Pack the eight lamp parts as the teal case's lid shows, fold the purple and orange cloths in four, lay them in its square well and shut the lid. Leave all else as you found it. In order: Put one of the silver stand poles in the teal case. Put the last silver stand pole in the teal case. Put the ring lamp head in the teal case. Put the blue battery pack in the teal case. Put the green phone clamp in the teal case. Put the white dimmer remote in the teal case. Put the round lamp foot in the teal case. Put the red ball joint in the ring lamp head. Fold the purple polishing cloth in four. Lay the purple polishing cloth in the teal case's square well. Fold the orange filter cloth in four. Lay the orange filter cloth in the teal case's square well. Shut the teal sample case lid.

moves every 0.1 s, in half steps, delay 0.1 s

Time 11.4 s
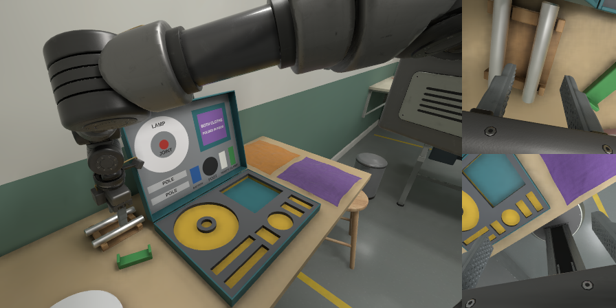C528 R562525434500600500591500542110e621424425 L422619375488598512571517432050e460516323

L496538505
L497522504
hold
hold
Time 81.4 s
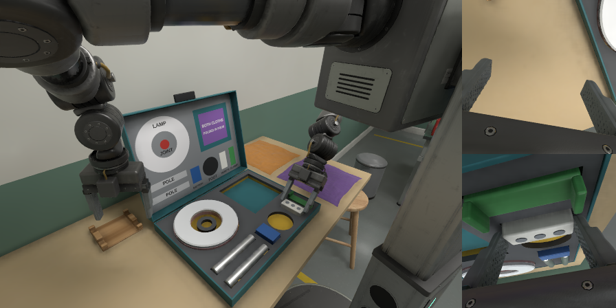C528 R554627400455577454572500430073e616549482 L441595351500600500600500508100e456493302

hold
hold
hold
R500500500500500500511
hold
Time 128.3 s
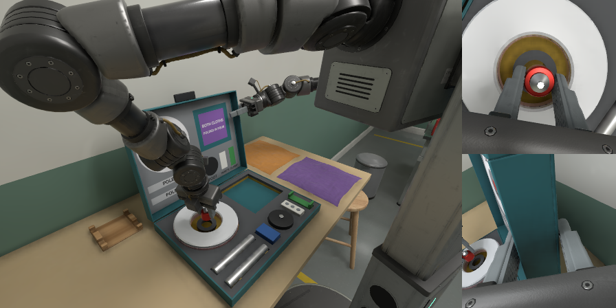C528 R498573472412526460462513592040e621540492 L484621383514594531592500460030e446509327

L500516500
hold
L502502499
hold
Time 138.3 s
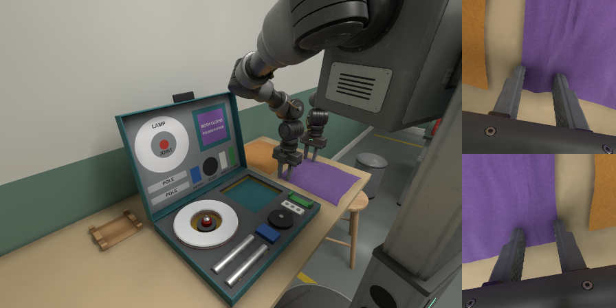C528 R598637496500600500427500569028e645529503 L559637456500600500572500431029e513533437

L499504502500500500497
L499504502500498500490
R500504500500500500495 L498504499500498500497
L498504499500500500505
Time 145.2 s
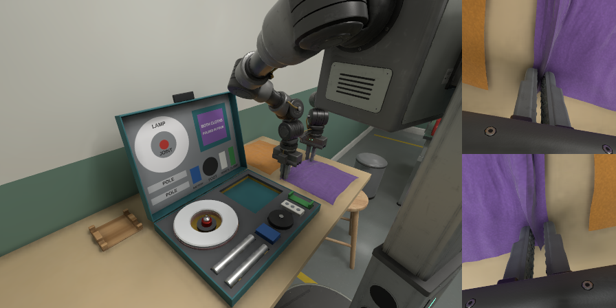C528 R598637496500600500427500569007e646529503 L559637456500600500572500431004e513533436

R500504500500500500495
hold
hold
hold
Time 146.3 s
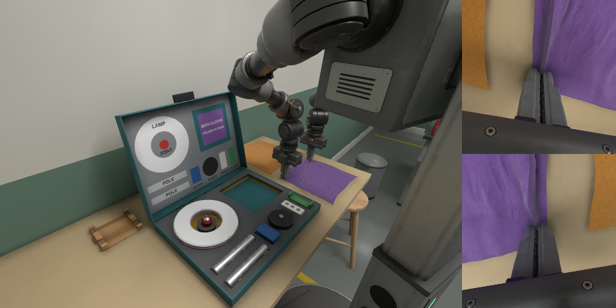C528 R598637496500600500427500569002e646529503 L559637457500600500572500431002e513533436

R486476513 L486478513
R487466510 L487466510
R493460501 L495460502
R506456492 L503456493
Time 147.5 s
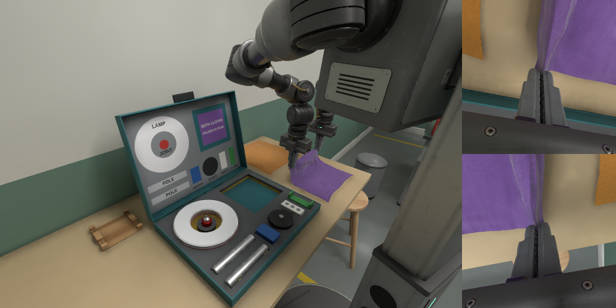C528 R604619490500600500427500569002e653518507 L564620450500600500572500431002e511523440

R535490465 L533490464
R535496465e520498498 L535496465
R535500465 L535500465
R535504465 L535504465
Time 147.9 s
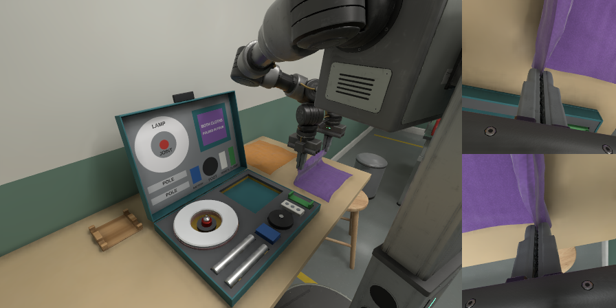C528 R611618482500600500427500569002e659518506 L571618443500600500572500431002e516525441

R535508465 L535508463
R534512467 L534512467
R531516468 L529516467
R527518472 L528518471e529516497
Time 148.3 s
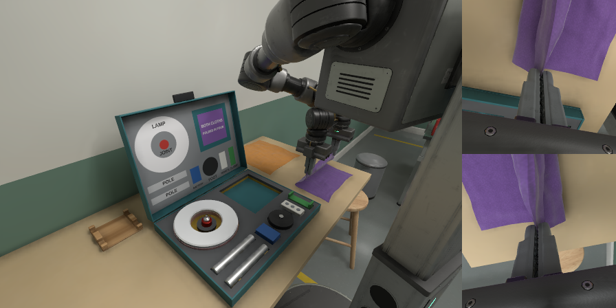C528 R617619477500600500427500569002e662520505 L577620437500600500572500431002e520528440

R524518475 L524518475
R517514481 L517514481
R512508488 L509508489
L504504495
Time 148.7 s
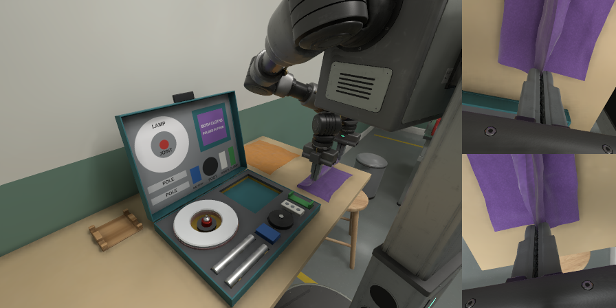C528 R621622472500600500427500569002e665523504 L581623433500600500572500431002e525531440

hold
R500500500
hold
hold
R504506495 L504504495
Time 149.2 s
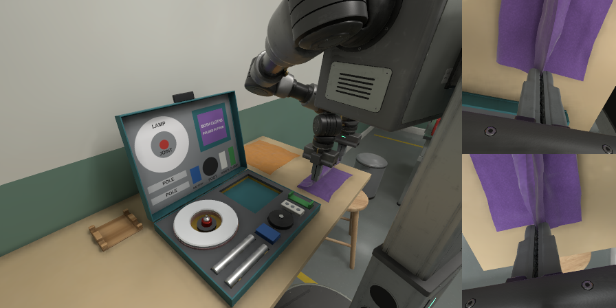C528 R621623472500600500427500569002e666523503 L582623433500600500572500431002e526531440

R508512492 L507510490
R512518488 L511516485
R513520486 L513520484
R515522485 L513522484
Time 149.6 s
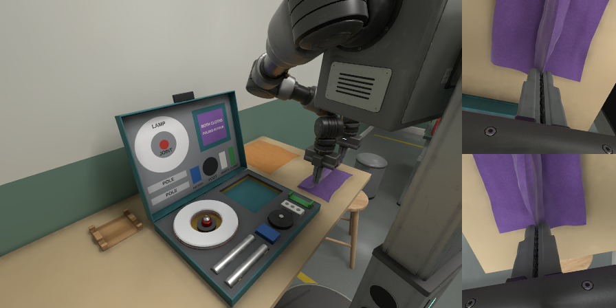C528 R623626470500600500427500569002e667526502 L583625431500600500572500431002e528534439

R514524488 L513526486
R511528490 L509528489
R508528492 L507528490
R506526492 L506524492
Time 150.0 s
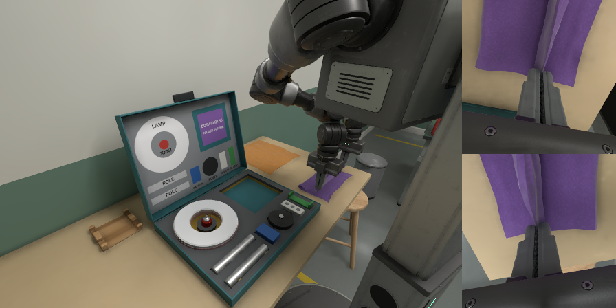C528 R625630468500600500427500569002e669528501 L585630429500600500572500431002e530537437

R504520495 L505520493
R503512497
L501506498
hold
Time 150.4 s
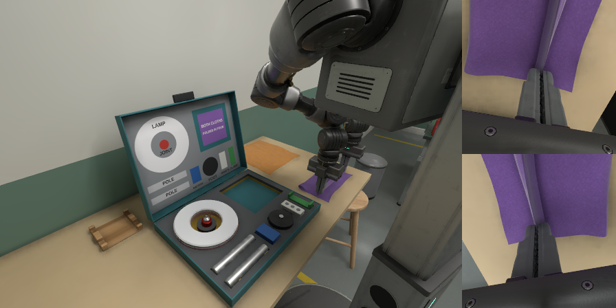C528 R626633467500600500427500569002e670531499 L586633428500600500572500431002e531540436

hold
R500500500500500500530 L498500499500500500530
hold
hold
hold
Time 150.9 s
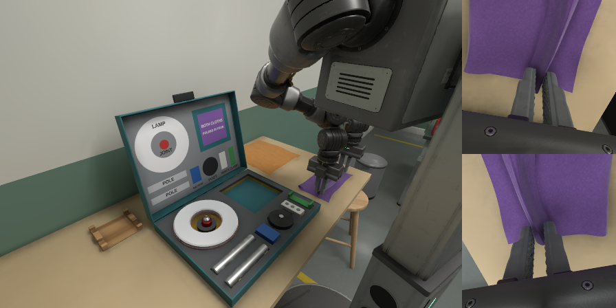C528 R626633467500600500427500569020e670531499 L586633428500600500572500431017e531540435

hold
hold
R501498498500500500508 L503498497500500500508
R505494493e498494504 L507494494
R511490490 L511490490
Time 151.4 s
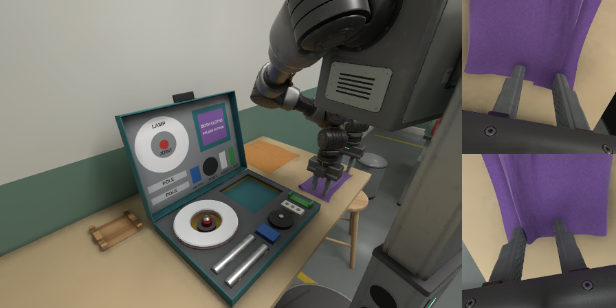C528 R626633467500600500427500569032e670531499 L586633427500600500572500431032e531540435

R514486488 L512486488
R514480487 L514480488
R512474488 L511474490
R508468492 L508468492
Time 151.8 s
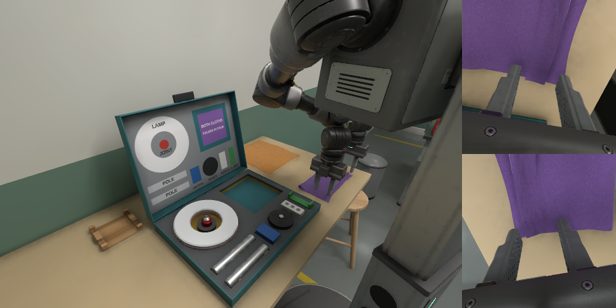C528 R628631465500600500427500569040e671530500 L588631425500600500572500431040e533539436

R501466498 L502466496e505476513
R494464504 L497466503
R490466509 L489466511
R489474510 L489474510
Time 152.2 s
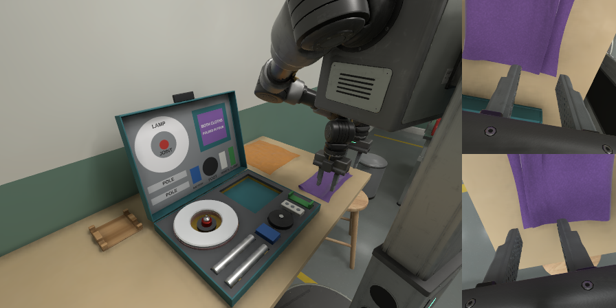C528 R629625465500600500427500569040e671526501 L589625425500600500572500431040e534535438

R493486506
L497496501
hold
hold
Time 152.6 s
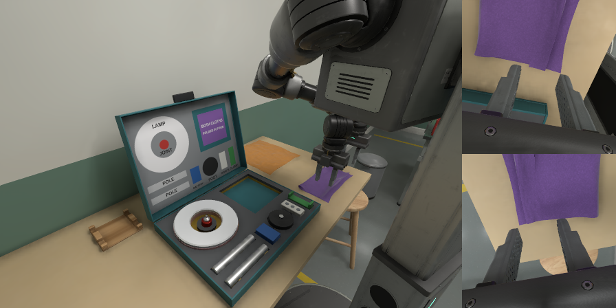C528 R627621466500600500427500569040e670524502 L588621426500600500572500431040e532533439

R496504505 L496504505
R489508510 L490508513500502500500
R477514523500502500500 L478514525
R469520532500504500496 L467520536500504500497
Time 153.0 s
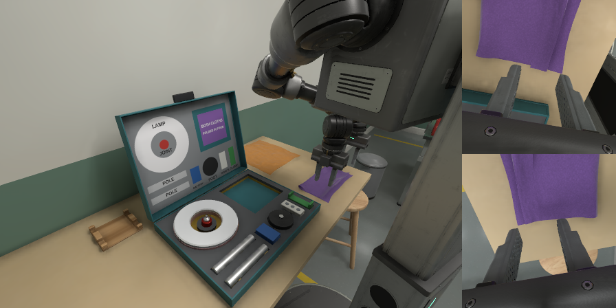C528 R627622467500600500427500569040e670524502 L587622427500600500572500431040e531533439

R460528542500508500500 L459526545500506500500
R457532545 L457530549500506500500
R467534536500506500500e469508502 L465534541
R476536525e477512499 L475536528500502500500
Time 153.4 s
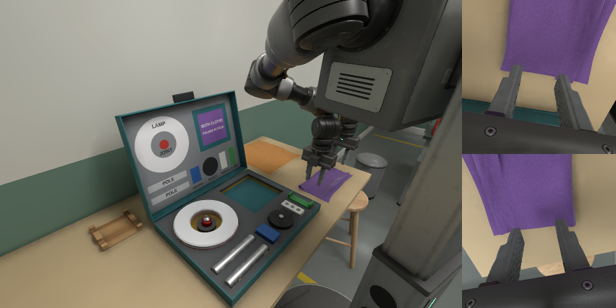C528 R620627474500600500430500571036e665526503 L580626435500600500570500428037e525533439

R491536511 L490536513
R497534503 L496534505
R501528498 L500528500e498530484
R501520498 L500520500e496528483
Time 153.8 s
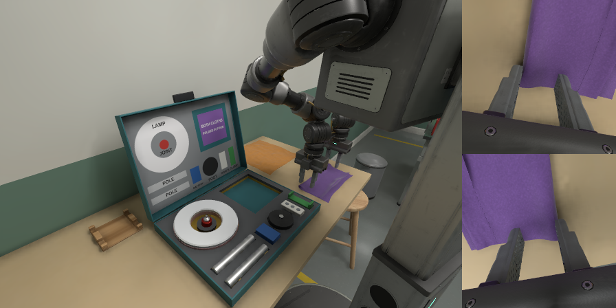C528 R617634477500600500431500572036e662529502 L577633439500600499569500428037e523536437

R500512500 L498514499e497522488
R500508500 L500510500
L501506498500500500497
R502504501 L503504499500500500496
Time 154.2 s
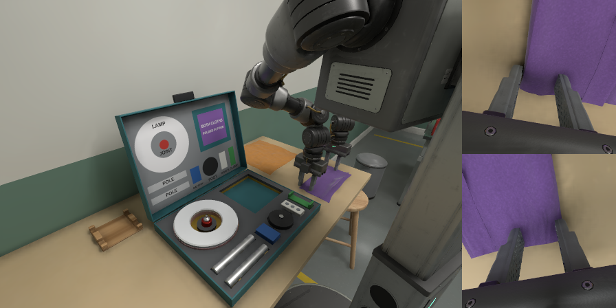C528 R617637477500600500431500572036e662531501 L577637439500600500569500428037e522540435

L501502498500500500509
L500502500
hold
hold
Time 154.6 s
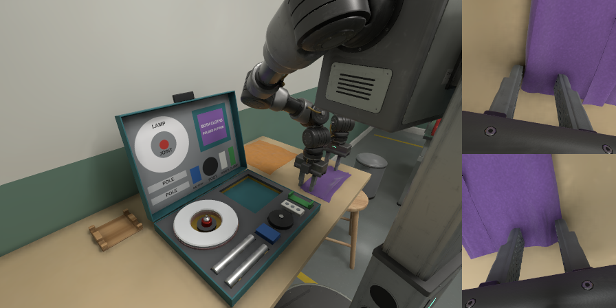C528 R617637477500600500431500572036e662531501 L577637438500600500569500428036e523540434

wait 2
R503504499501500498496 L501502498502500501496
R503504497 L503502499502500501494
R504504495500500500494 L503504497
R504504495500500500494 L503504497500500500494
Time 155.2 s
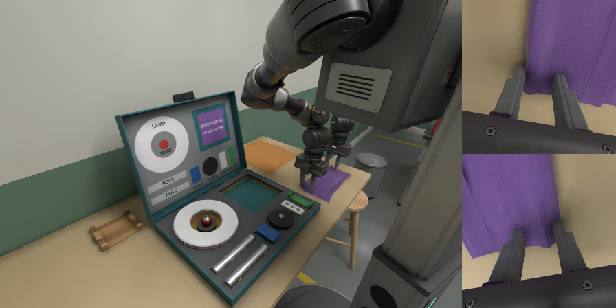C528 R617637477501600500431500572030e662531501 L577637438500600500569500428030e523540434

R504504495500500500494 L504504495
R504504495500500500494 L503504497500500500496
R504504495 L503504497
R506504496500500500496 L502504496500500500496
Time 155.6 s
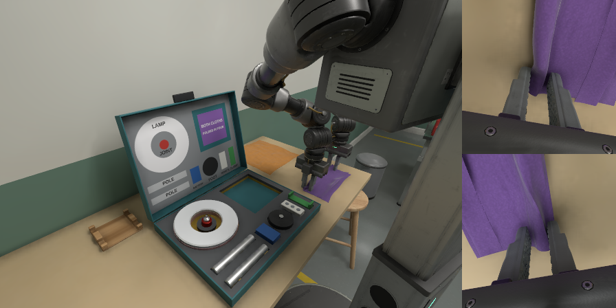C528 R618637476500600500431500572020e662531501 L578637438500600500569500428020e523541434

R506504496 L504504495
R506504496500500500494 L504504495502500501494
R507504494 L505504493
R507504494500500500496 L505504493500500500496
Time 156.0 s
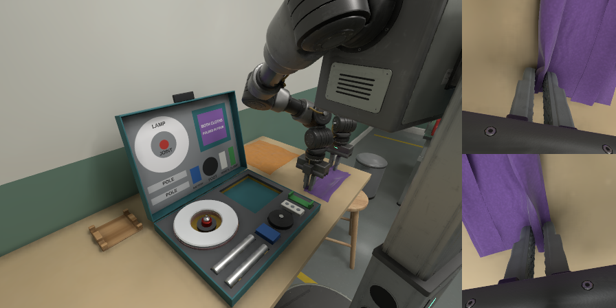C528 R619637475500600500431500572012e663531501 L579637437500600500569500428011e524541434

R508504492 L506504492
R507504494 L505504493499500502497
R507504494
R503504497498500499497 L502504496500500500500
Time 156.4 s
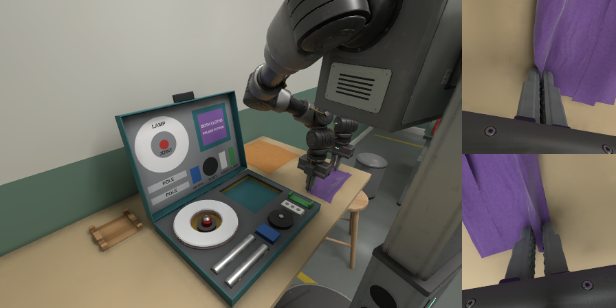C528 R620637474500600501431500572010e664531500 L580637436499600500569501428002e525541434

R503504499498500499497
R500504500500500500497
hold
R503504499500500500497
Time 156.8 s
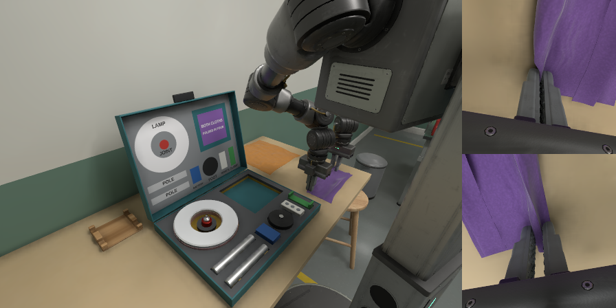C528 R620637474501600500431500572010e664532500 L580637436500600500569500428002e525542434

R503504499500500500497
R502504501500500500495 L498504499
hold
R500502500
hold
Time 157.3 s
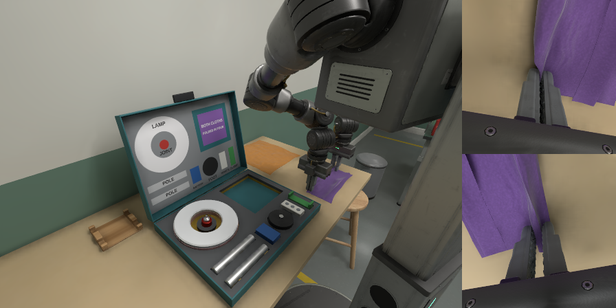C528 R620637474500600500431500573009e664532500 L580637436500600500569500428002e525542434

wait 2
R503496499 L502496496
R506486496 L504486495
R510468491 L508468491
R512452488 L511452489
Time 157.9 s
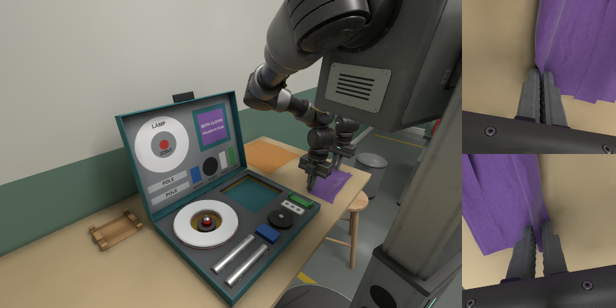C528 R621635474500600500431500572009e665531501 L581635435500600500569500428002e525541434

R511440489 L509440489e505466519
R506438492498500499500 L503436493e506450527
R499436491495504496500 L497436497496504498500e496438531
R498436490493506495500 L489436500493508495500e480440526
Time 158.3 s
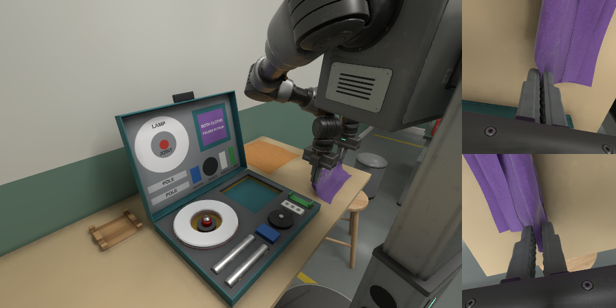C528 R622624472500600500431500573009e667525503 L582624433500600500569500428002e525535437

R495438487491510492500 L481438503489512491500e462446518
R493442486488514488500 L475442507487514490500e452440516
R489446485486516487500 L473446508485516489500e452436514
R489450485486516487500 L470450509485516489500e450440509
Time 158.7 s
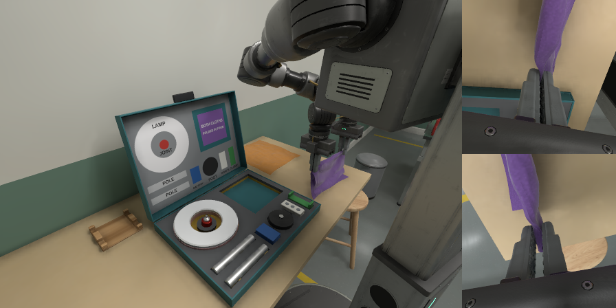C528 R621613469506600493437509577009e663518506 L579613434505600494563492423002e520524442

R490462487489514491500 L475462509489512491500
R492476492492510494500 L482476507492508494500
R495490496
L497496501498502499500
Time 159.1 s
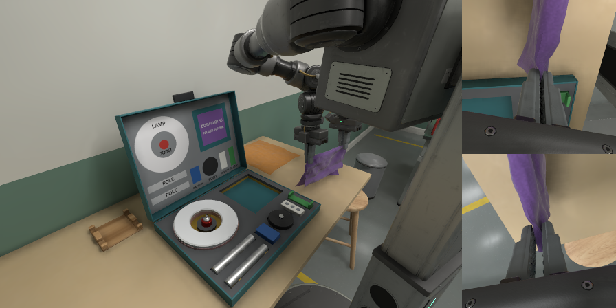C528 R620606467510598486444517581009e658513508 L574606436510599486556483419002e512516443

hold
hold
L500500500
hold
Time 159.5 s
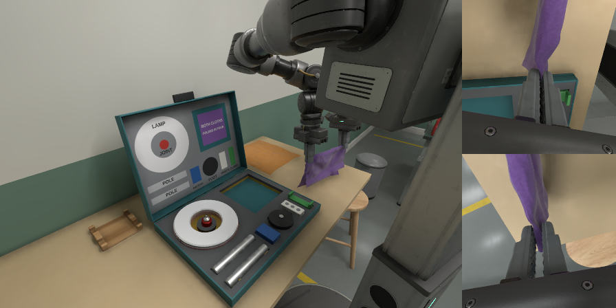C528 R620606467510598486444517581009e658512508 L574606436510598486556483419002e511515443

hold
hold
hold
hold
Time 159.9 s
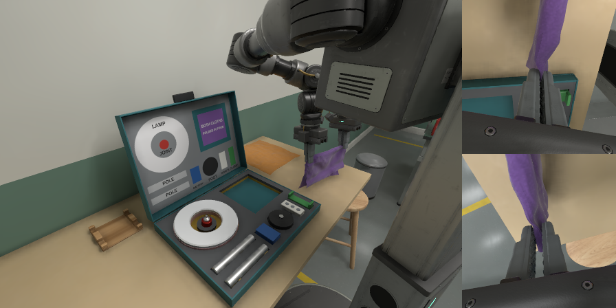C528 R620606467510598486444517581009e658512508 L574606436510598486556483419002e511515443

hold
hold
hold
hold
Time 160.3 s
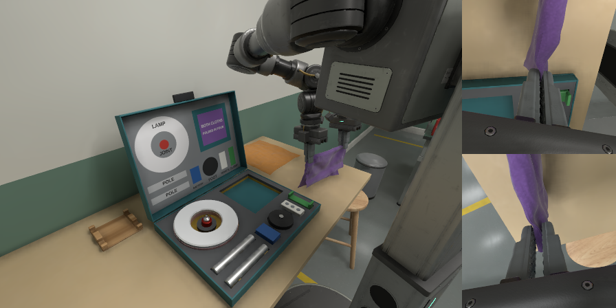C528 R620606467510598486444517581009e658512508 L574606436510598486556483419002e511515443

hold
hold
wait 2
R497502503 L497504503
R492508509500498500500 L492508508500498500500
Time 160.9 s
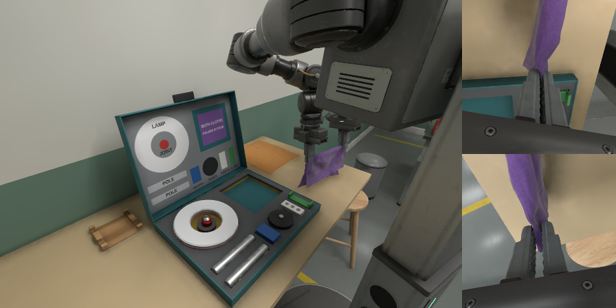C528 R620606467510598486444517581009e658512508 L574606436510599486556483419002e511515443

R482518521502496501500 L485518515502496501500
R471526531504494502500 L478526521504494502500
R464534539505494504500 L473534528506494502500
R460540544505492504500e472512499 L470540530505492504500
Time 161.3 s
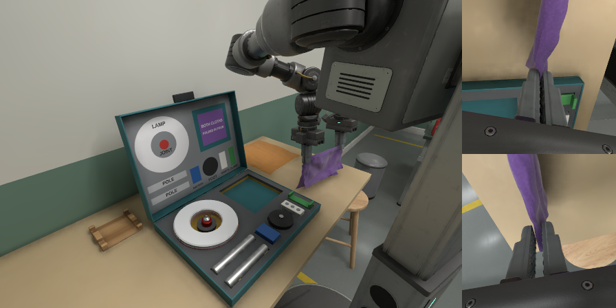C528 R616610472510599487442516580009e655515507 L571609439509599487558484420002e509518441

R461544544505492504500 L469544532505492504500
R461544544507492505500 L471546533505492504500
R462546543507492505500 L471546533507492505500
R462548543507492505500 L469548532507492505500
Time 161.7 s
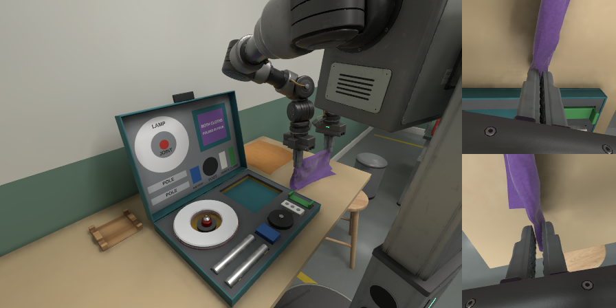C528 R609617479508599490438513578009e651517507 L566617444508599490562487423002e508521440

R462548543507492505500 L469548532507492505500
R461546544508494506500 L470546530507494505500
R460546544508494508500 L469546532508494506500e506516496
R460544544508494508500 L471544533508494506500
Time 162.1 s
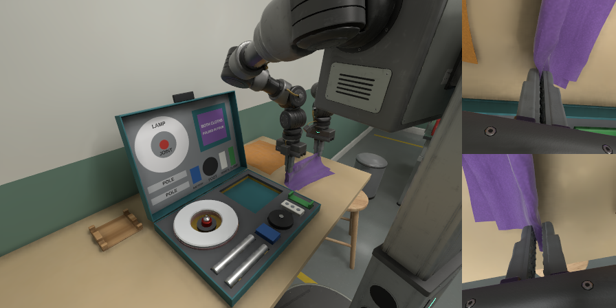C528 R602626487505600494434508575009e646522505 L560626450505600494566492425002e507525438

R463540541507494505500 L471540531507494505500
R467534536507494505500 L475534528507494505500
R474524526505496504500 L480524522505496504500
R482514516 L486516513503498503500
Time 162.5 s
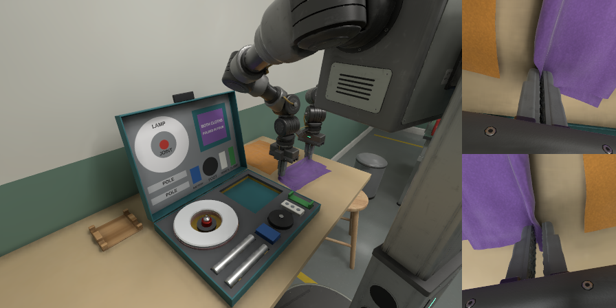C528 R595634495502600499431502572009e641526504 L555634457501600499569498428002e508528437

R492508508502498501500
hold
hold
L500500500
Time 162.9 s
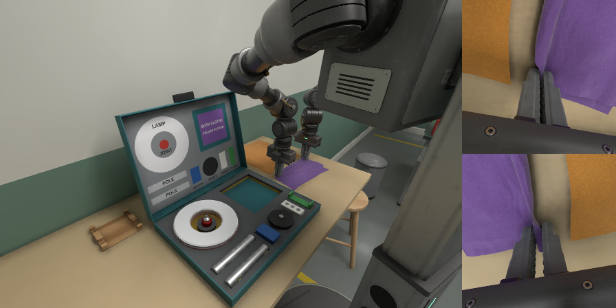C528 R593636497501600500430500571009e639527503 L553636458500600500570500428002e509529437

hold
R500500500500500500521
hold
hold
hold
